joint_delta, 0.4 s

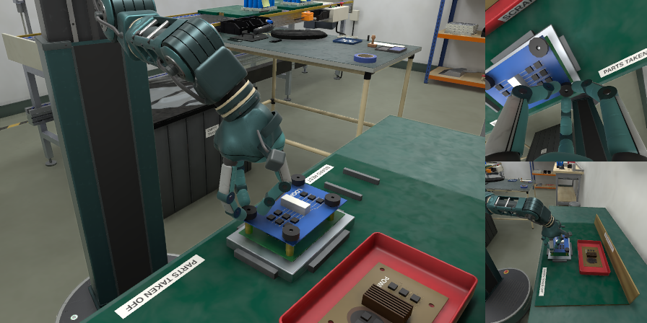R joints 1 13 81 32 -68 127, 500 49 87, 1 1 -100, -68 -73 -1, 23, tips 0 -20 152, 17 10 152, -17 10 152. Torso joints 825. Base. Camera 928 -242 428, -75 49 -46, 54 84 0

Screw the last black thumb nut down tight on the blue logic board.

R521580382581282138507t500496500i503502500m498501499
